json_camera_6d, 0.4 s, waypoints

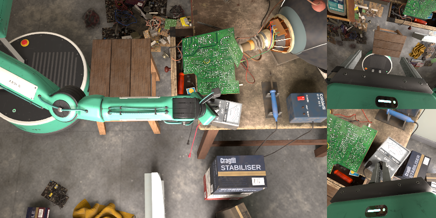R 181 -2 1159, 57 0 82, 56 73 -39, 7. L -85 -488 1102, 2 34 94, 1 94 -34, 110. Camera 1888, -2 -34 -94
{"right": {"position": [0.181, -0.002, 1.159], "rotation": [0.604, -0.680, -0.416, 0.557, 0.734, -0.390], "gripper": 0.007}, "left": {"position": [-0.085, -0.488, 1.102], "rotation": [1.000, -0.017, -0.013, 0.011, 0.939, -0.343], "gripper": 0.110}}

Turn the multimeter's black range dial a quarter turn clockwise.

{"right": {"position": [0.181, -0.002, 1.164], "rotation": [0.729, -0.461, -0.507, 0.314, 0.882, -0.350], "gripper": 0.000}, "left": {"position": [-0.085, -0.488, 1.102], "rotation": [1.000, -0.017, -0.014, 0.011, 0.939, -0.344], "gripper": 0.110}}
